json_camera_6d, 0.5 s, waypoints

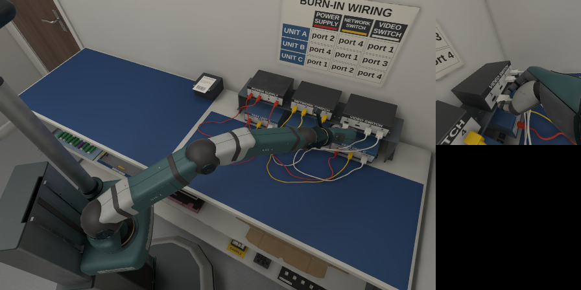R 476 -64 1011, 43 -30 85, 89 30 -35, 8, tips 16 31 124, 15 63 125, 6 45 62. Base. Camera 1819, -10 -61 -78
{"arm": {"position": [0.476, -0.064, 1.011], "rotation": [0.152, -0.907, -0.394, 0.889, 0.299, -0.347], "gripper": 0.008, "thumb": [0.016, 0.031, 0.124], "index": [0.015, 0.063, 0.125], "middle": [0.006, 0.045, 0.062]}, "base": [0.000, 0.000, 0.000]}

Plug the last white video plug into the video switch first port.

{"arm": {"position": [0.479, -0.069, 1.014], "rotation": [0.151, -0.906, -0.394, 0.890, 0.299, -0.345], "gripper": 0.000, "thumb": [0.016, 0.039, 0.122], "index": [0.017, 0.056, 0.124], "middle": [0.006, 0.045, 0.062]}, "base": [0.000, 0.000, 0.000]}
